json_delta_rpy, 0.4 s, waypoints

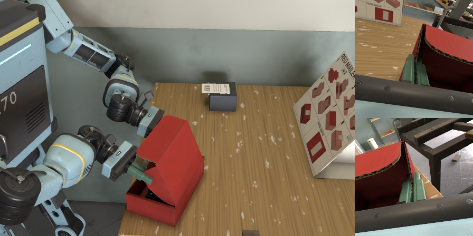R 495 -16 153, 95 -9 -30, -10 -99 -2, 2. L 502 194 155, 95 6 -31, 7 -100 4, 2. Base. Camera 860 -729 917, -30 76 -58, 93 36 -1

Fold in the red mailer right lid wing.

{"right": {"position": {"x": -15.8, "y": 2.3, "z": -18.7}, "rotation": {"roll": -0.3, "pitch": -12.8, "yaw": 0.6}, "grip": 0.03}, "left": {"position": {"x": -14.8, "y": 0.4, "z": -21.0}, "rotation": {"roll": 0.2, "pitch": -13.1, "yaw": 0.0}, "grip": 0.03}, "base": {"forward": 0.0, "left": 0.1, "turn_left": 0.0}}
